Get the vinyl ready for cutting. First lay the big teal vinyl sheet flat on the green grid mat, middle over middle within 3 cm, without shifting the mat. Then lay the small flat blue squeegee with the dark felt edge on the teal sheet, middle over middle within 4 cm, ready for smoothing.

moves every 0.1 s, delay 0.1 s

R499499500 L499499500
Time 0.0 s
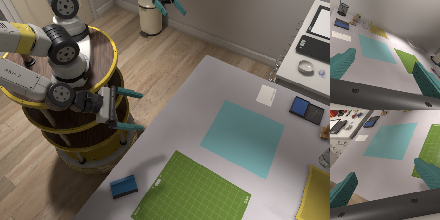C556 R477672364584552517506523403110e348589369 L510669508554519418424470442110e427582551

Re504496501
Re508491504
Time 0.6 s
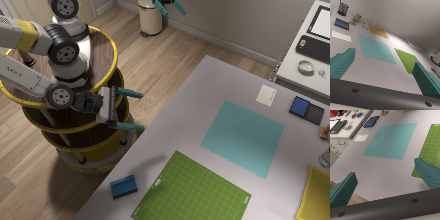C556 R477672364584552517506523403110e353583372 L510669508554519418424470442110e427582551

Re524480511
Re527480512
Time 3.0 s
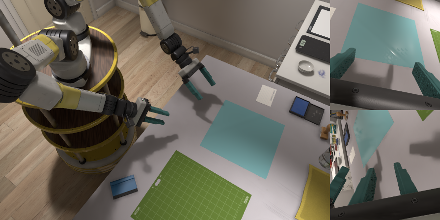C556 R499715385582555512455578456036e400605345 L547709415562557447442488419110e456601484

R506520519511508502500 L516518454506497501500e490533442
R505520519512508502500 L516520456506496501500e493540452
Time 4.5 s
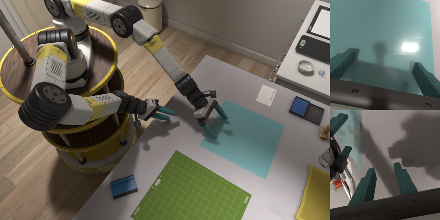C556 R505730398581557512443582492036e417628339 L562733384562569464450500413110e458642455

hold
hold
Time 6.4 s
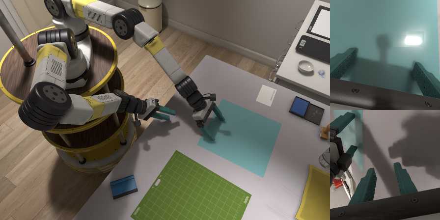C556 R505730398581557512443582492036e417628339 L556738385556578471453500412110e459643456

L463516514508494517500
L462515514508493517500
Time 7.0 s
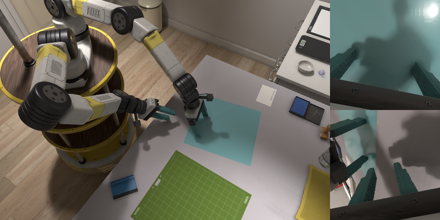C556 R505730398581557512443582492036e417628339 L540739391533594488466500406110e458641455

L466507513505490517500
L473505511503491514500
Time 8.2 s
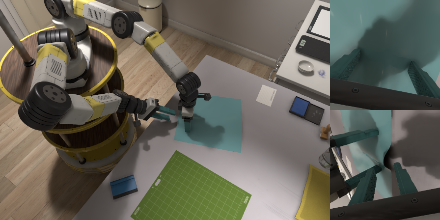C556 R505730398581557512443582492036e417628339 L526739395509600499483500401092e458645455

L496508502500500501490
L496508502500500500490
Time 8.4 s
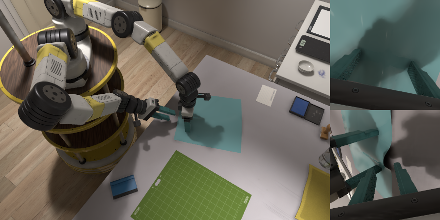C556 R505730398581557512443582492036e417628339 L526739396509600499483500401092e458645454

hold
hold
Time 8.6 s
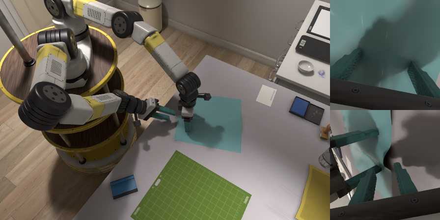C556 R505730398581557512443582492036e417628339 L526739396509600499483500401084e458645455

hold
L499499501500500500500
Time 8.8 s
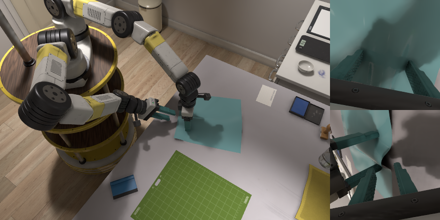C556 R505730398581557512443582492036e417628339 L526739396509600499483500401083e458645455

hold
L499500501500500499503
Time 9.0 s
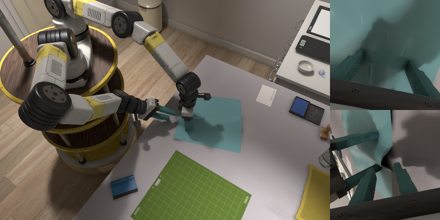C556 R505730398581557512443582492036e417628339 L526739396509600499483500401082e458645454

hold
L498499501
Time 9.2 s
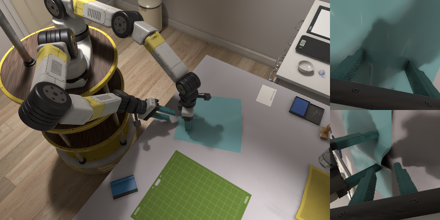C556 R505730398581557512443582492036e417628339 L526739396509600499483500401082e458645455

hold
R501500500
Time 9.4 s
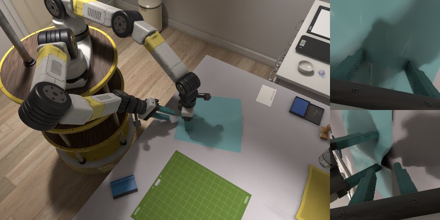C556 R505730398581557512443582492036e417628339 L526739396509600499483500401085e458645455

R507506499
R513510499
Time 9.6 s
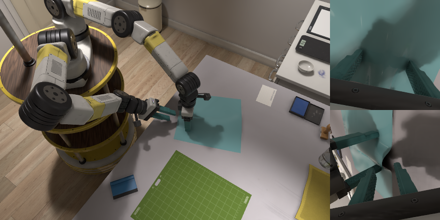C556 R506730398581557512443582492036e417628339 L526739396509600499483501401085e458644455

R514507500 L499500501
R513503501 Le502508503
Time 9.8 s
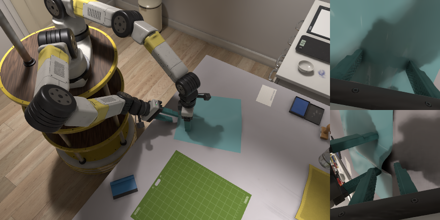C556 R510733398581557512443582492036e421631339 L526739396509600499483501401085e458645455

R514500503
R516499503
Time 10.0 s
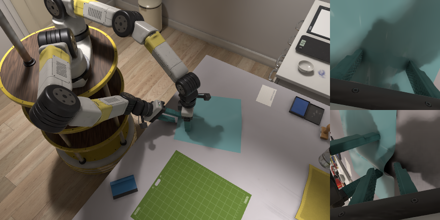C556 R514734399581557512443582492036e423631340 L526739395509600499483500401085e459645456

R515499502 L499500501500500500500
R512499502 L498498502500500500525
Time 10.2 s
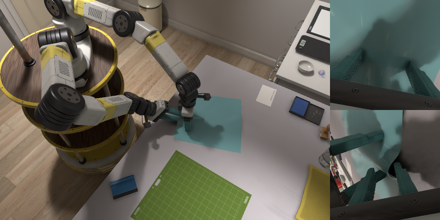C556 R516734399581557512443582492036e425631341 L526739395509600499483500401085e459645456

R507498502 L497491503e503495505
R502498501500500500464 L496482505
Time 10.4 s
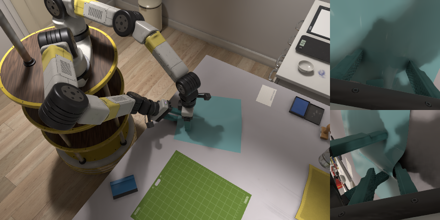C556 R519734399581557512443582492036e427631341 L525739396509600499483500401085e459645456

L497471508
L497463511
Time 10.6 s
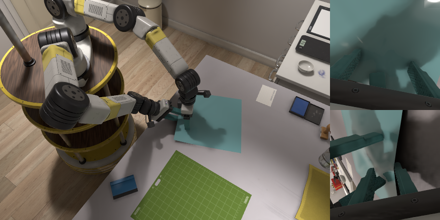C556 R519733399581557512443582492036e428631342 L525734397509600499483500401102e460641458

R500498501 L498461512499500501500
L499464513
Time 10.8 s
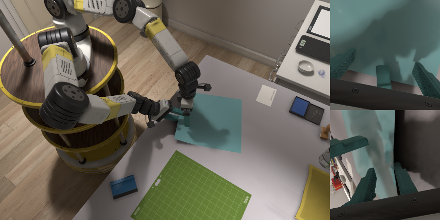C556 R519733399581557512443582492029e428631342 L525726399509600498483500401110e461634461

L499473510
R500499501 L499482506
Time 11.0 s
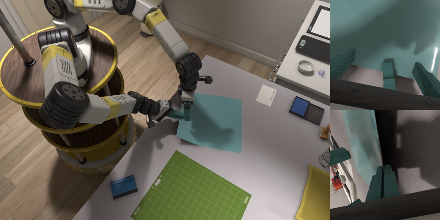C556 R520733399581557512443582492002e428631342 L525718402509600498483499401110e461626466

L499492503
L499497502
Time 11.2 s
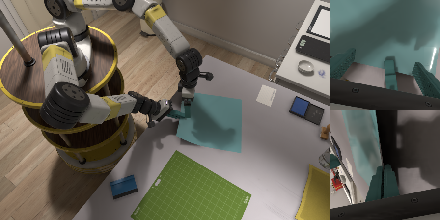C556 R520733399581557512443582492002e428631342 L525716403509600498483499401110e461625467

L498499501
hold
R498497499
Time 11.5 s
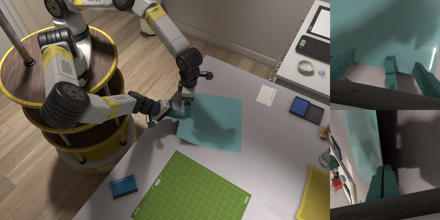C556 R520733400581557512443582492002e428631342 L525716403508600498483499401110e461625467

R497489495499501500500
R496481489498503500500
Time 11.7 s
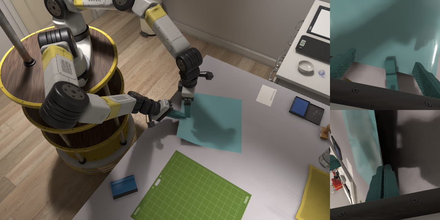C556 R519731398581557511443582492002e427629342 L525716403508600498483499401110e461625467

R492477477497504501500
R489476465496505501500
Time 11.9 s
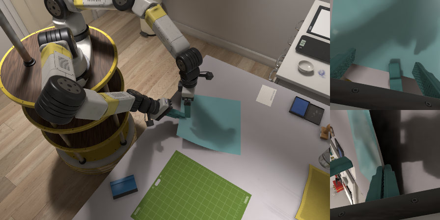C556 R519728396581558509443582492002e427626343 L525716403508600498483499401110e461625467

R486483457496506501500
R485491452497506500500
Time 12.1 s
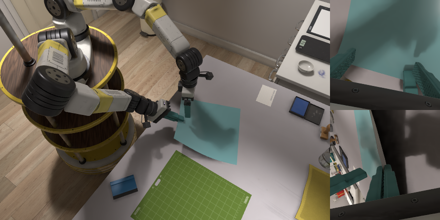C556 R516723384581559502441581492002e419615344 L525716403508600498483499401110e461625467

R484498449498507500500
R484502449500509499500e470505492
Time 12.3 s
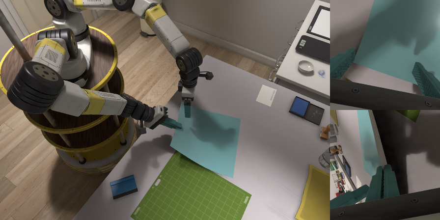C556 R514722375581559499441580493002e415614343 L525716403508600498483499401110e461625467

R485504449501510499500e470511491
R484506450502511499500e472512492
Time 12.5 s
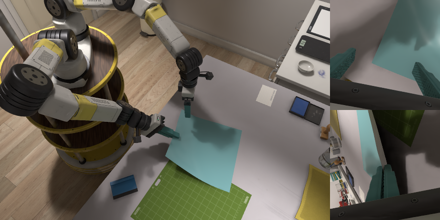C556 R510723361581559492441581499002e405615340 L525716403508600498483499401110e461625467

R484507450502511498500e475512493
R484507450502510498500e476513494
